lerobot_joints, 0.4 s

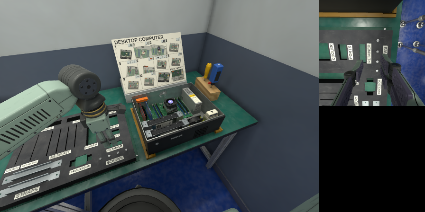R joints -79 102 68 133 66 97 32, 541 52 100, 0 -1 -100, -100 -1 0, 36. Torso joints 613. Base. Camera 232 -29 513, 67 -26 -69, -36 -93 0
{"j1.pos": -79.0, "j2.pos": 101.6, "j3.pos": 67.8, "j4.pos": 132.9, "j5.pos": 66.1, "j6.pos": 97.3, "j7.pos": 31.8, "grip.pos": 30, "t1.pos": 613.3, "forward.pos": 0.0, "left.pos": 0.0, "turn_left.pos": 0.0}

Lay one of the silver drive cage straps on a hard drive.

{"j1.pos": -91.4, "j2.pos": 99.9, "j3.pos": 72.3, "j4.pos": 127.0, "j5.pos": 71.3, "j6.pos": 97.7, "j7.pos": 51.2, "grip.pos": 30, "t1.pos": 613.3, "forward.pos": 0.0, "left.pos": 0.1, "turn_left.pos": 0.0}
